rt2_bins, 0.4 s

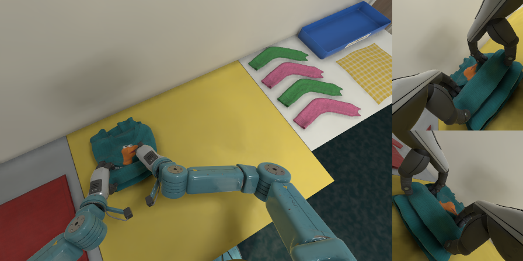R 533 -65 60, 25 6 -97, 94 21 26, 44, tips 16 17 124, 21 77 125, 4 76 125. L 536 69 61, 26 -6 -96, -94 23 -26, 43, tips 15 -18 124, 21 -76 125, 4 -76 125. Base. Camera 304 -127 722, 33 -20 -92, -51 -86 0

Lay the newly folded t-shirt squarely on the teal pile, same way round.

0 126 127 135 128 128 128 137 128 128 128 128 128 128 128 128 128 126 129 135 129 130 128 140 128 128 128 128 128 128 128 128 128 128 128 128
